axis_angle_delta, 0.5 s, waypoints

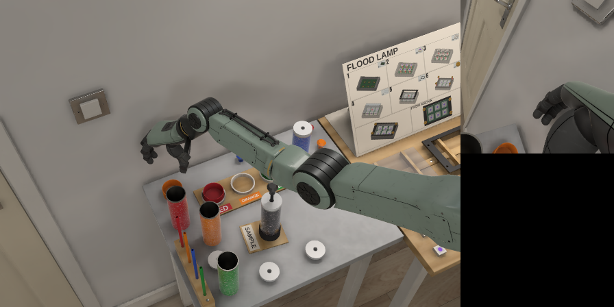R 701 506 155, 0 1 -100, 60 80 1, 79, tips 20 7 149, 31 105 150, 8 105 150, -13 48 80. Camera -217 495 1339, 60 -11 -79, -21 -98 -2

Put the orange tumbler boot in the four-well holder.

position: 0.0 0.0 -9.8; gripper: 7.8; thumb: 0.0 0.2 0.0; index: 0.0 -0.1 0.0; middle: 0.0 -0.1 0.0; ring: 0.0 0.0 0.0
